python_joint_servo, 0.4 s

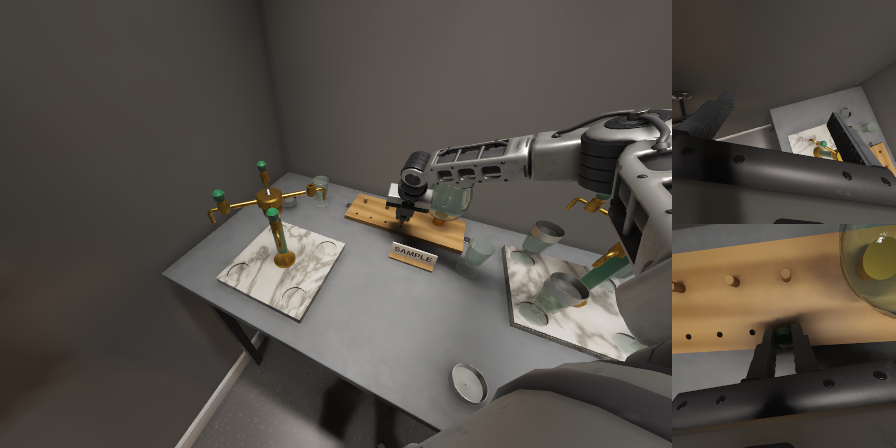R joints 94 55 -120 84 73 -57 76, 531 -399 63, 27 -21 -94, -62 -79 0, 19. L joints 150 41 -107 96 94 -92 65, 472 234 546, 67 21 -71, 29 -96 0, 110. Torso joints 480. Base. Head -20 43. Camera 118 -29 509, 69 -25 -68, -35 -94 0
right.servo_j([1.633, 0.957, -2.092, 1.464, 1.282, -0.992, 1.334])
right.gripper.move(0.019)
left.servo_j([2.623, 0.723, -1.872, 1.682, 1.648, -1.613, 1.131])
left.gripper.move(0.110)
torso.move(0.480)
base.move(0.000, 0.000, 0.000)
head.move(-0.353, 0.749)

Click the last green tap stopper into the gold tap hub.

right.servo_j([1.799, 0.902, -2.064, 1.635, 1.317, -1.195, 1.473])
right.gripper.move(0.000)
left.servo_j([2.623, 0.725, -1.873, 1.686, 1.648, -1.612, 1.133])
torso.move(0.481)
